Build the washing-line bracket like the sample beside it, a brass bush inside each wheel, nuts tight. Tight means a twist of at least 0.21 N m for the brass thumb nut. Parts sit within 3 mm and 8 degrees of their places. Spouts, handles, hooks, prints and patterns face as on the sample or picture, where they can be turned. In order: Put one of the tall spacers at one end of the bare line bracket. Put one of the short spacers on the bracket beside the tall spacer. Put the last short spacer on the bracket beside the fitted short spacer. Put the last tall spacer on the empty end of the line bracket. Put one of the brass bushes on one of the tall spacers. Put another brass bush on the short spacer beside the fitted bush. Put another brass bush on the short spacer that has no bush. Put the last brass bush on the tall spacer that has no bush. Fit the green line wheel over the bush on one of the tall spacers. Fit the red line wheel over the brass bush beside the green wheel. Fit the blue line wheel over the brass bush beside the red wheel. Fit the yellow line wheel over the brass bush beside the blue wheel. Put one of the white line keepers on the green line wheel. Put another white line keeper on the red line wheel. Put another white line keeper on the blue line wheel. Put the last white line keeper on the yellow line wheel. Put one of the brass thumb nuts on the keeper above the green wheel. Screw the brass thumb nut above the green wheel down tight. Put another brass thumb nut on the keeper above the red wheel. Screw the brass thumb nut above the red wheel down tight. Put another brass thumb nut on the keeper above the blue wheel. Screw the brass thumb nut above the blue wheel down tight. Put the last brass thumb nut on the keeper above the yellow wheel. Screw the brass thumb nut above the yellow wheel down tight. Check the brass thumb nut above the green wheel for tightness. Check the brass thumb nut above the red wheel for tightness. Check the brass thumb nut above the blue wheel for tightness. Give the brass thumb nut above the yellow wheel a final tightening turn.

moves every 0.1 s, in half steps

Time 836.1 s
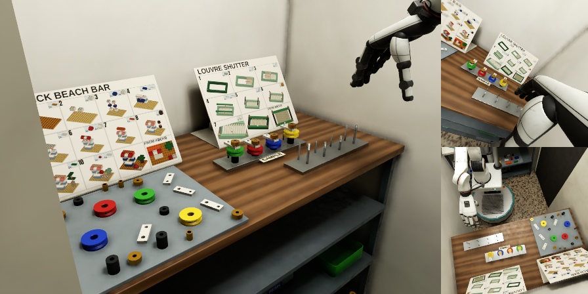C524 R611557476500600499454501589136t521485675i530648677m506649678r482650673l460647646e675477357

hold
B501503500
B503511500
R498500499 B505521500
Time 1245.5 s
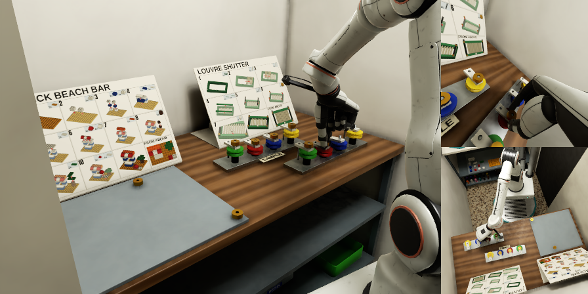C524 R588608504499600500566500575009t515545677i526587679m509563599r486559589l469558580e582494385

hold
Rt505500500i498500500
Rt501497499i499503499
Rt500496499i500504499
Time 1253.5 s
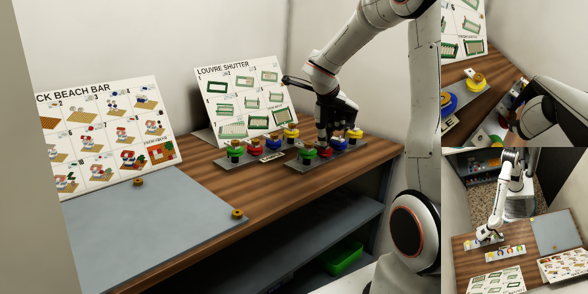C524 R588608505500600500565500576008t514545676i523586679m509563599r486559589l469558580e582494386

Rt508500499i499500499
Rt507495500i499505500
hold
hold
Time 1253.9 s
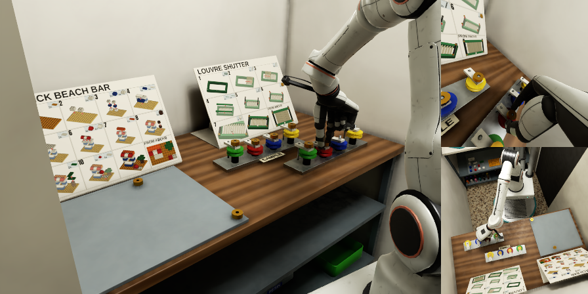C524 R588608504500600500566500575015t521541676i522591679m509563599r486559589l469558580e582494386

hold
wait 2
Ri499501500m500500503r500499502l500499501
Rm499498506r500498505l500499502
Rl500500502
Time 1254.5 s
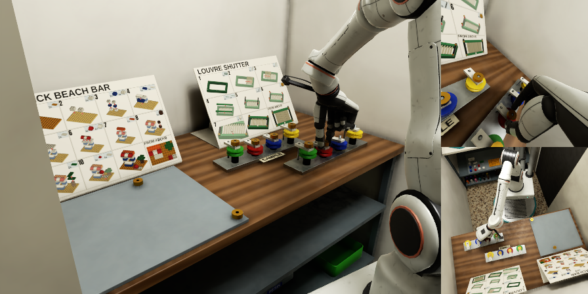C524 R588608504500600500566500575015t521540676i522592679m509562603r486557592l469557581e582494386

R501490498t500501500m499500503l500500502
R501476498l500499502
R493454497t500496500i500504499m500501501
R477436492500498500500t500495500i500505499l501499501
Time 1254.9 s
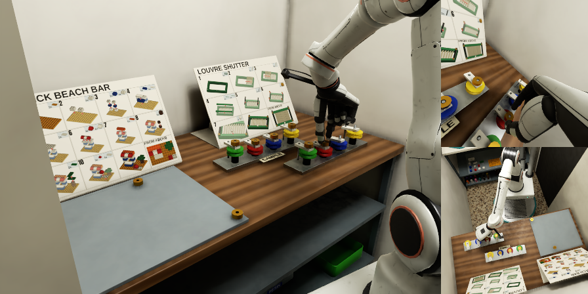C524 R587601504500600500566500575018t521539676i522594678m509562605r486557594l469556583e582494383

R453438484500494500500l501499501
R426464475500492500500
R406488470500492500500
R400498470498490499500
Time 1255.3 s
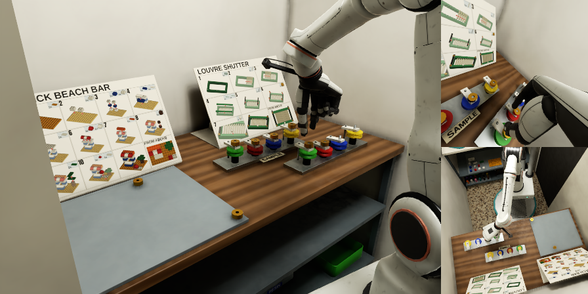C524 R570594499500600501561499579022t521536676i522597678m509562605r486557594l470556584e580492377

R400500470497490501500
R398500469499490502500
R400500470499490502500
R400500470499488502500
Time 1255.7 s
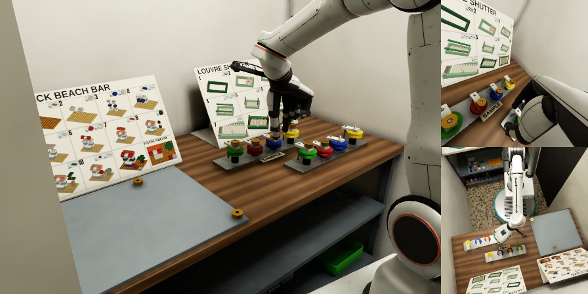C524 R547594493501600501555499583022t521536676i522597678m509562605r486557594l470556584e576492375

R400500470499488502500
R401500468498490504500
R398500469498490504500
R400500470499490502500
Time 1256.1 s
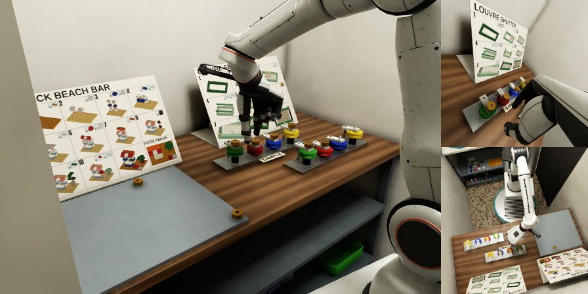C524 R525594486500600501549499587022t521536676i522597678m509562605r486557594l470556584e571492375

R400500470497490501500
R400498470499490502500
R402498471499490502500
R402500471499488502500
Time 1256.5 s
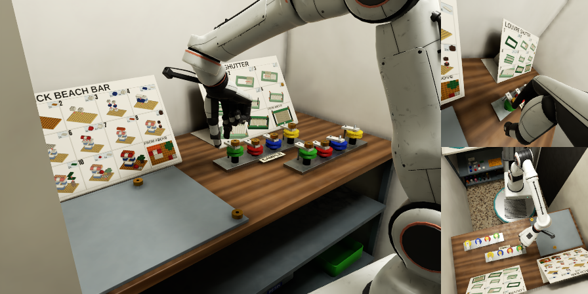C524 R503594480501600501542499591022t521536676i522597678m509562605r486557594l470556584e563495377

R402500471499488502500
R404498470499490502500
R402498469499490502500
R402502471499490502500
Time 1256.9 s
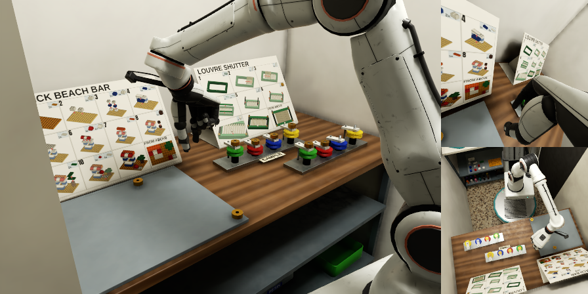C524 R480595473501600501535499594022t521536676i522597678m509562605r486557594l470556584e553499379

R402504471499490502500
R404508470499490502500
R404516470498488504500
R407526473500488504500
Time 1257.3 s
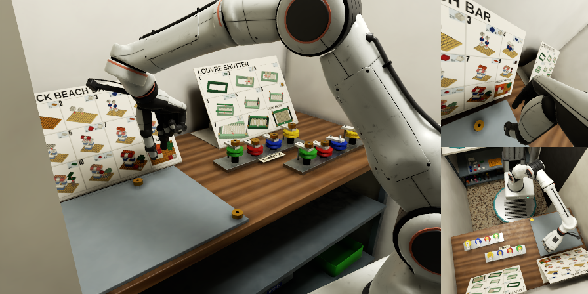C524 R459598467501600500527500596022t521536676i522597678m509562605r486557594l470556584e541506381

R417540475501490503500
R434556480499494502500
R455562487499496502500
R481550494
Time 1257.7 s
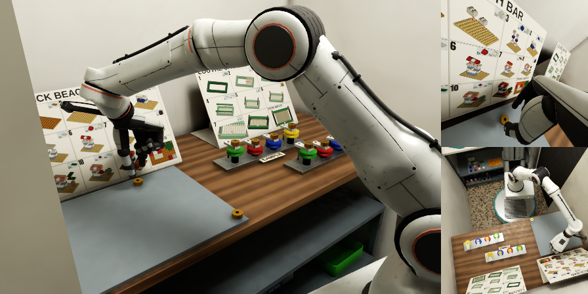C524 R445610463501600500523500597022t521536676i522597678m509562605r486557594l470556584e530515383

R496532498
R502512501
hold
R504498500
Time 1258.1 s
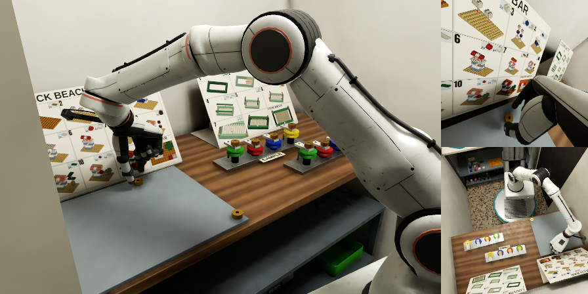C524 R445613463500600500523500597022t521536676i522597678m509562605r486557594l470556584e529516383

hold
R504500500
R503506497
R504512495
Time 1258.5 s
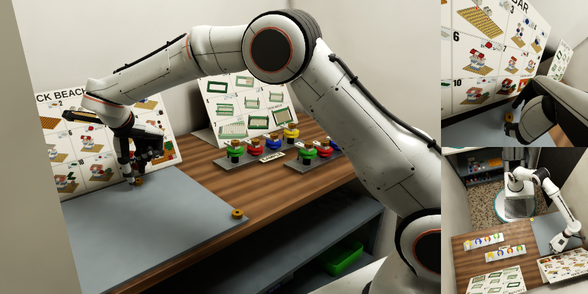C524 R445614462500600500523500597022t521536676i522597678m509562605r486557594l470556584e529516383

R504516495
R503516497
R503512499
R503506499
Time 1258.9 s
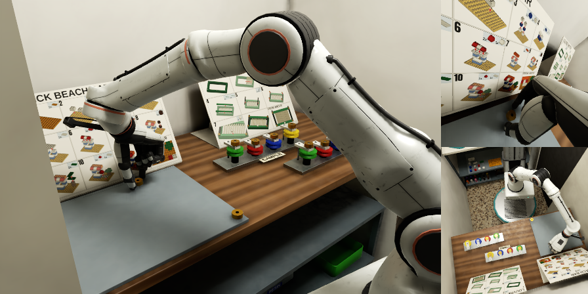C524 R445618462500600500523500597022t521536676i522597678m509562605r486557594l470556584e529517383

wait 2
Rt500503500i499500500
Rt500505500i499497500
Rt500505500
Rt500504500i500496500
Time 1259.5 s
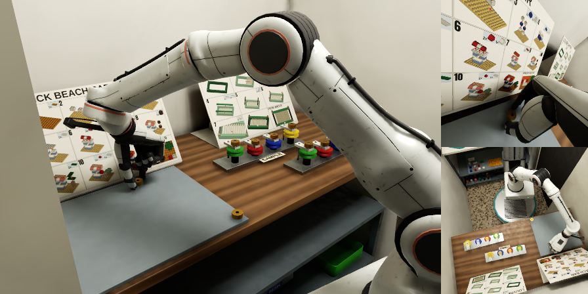C524 R445618462500600500523500597017t522540676i521596678m509562605r486557594l470556584e529517383

Rt500504500i500496500
Ri500496500
Rt500503500i500496500
Rt500503500i500496500
